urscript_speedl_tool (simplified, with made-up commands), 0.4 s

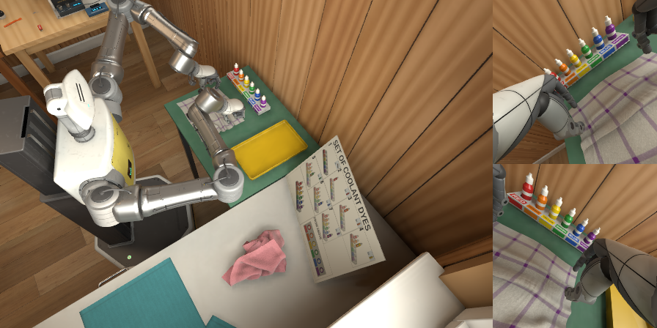R -56 1124 834, 0 100 0, 87 0 50, 23, tips 14 23 134, 16 78 135, 7 47 80, -11 43 71. L -165 1125 1003, 0 100 0, -86 0 -50, 19, tips 15 -26 134, 17 -76 135, 7 -47 80, -11 -44 71. Base. Camera 1154, 0 88 47, 100 0 0

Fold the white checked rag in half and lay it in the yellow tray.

right: speedl(in_tool([0.000, 0.001, 0.031, 0.00, 0.00, 0.00]), a=5)
right: rq_move(220)
right: set_thumb([0.003, 0.016, -0.002])
right: set_index([0.001, -0.013, -0.001])
right: set_middle([-0.002, 0.000, -0.003])
right: set_ring([0.000, 0.000, -0.001])
left: speedl(in_tool([0.002, 0.002, 0.032, 0.00, 0.00, 0.00]), a=5)
left: rq_move(207)
left: set_thumb([0.000, 0.000, 0.000])
left: set_index([0.000, 0.000, 0.000])
left: set_middle([0.000, 0.000, 0.000])
left: set_ring([0.000, 0.000, 0.000])
set_base([0.000, 0.000, 0.000])
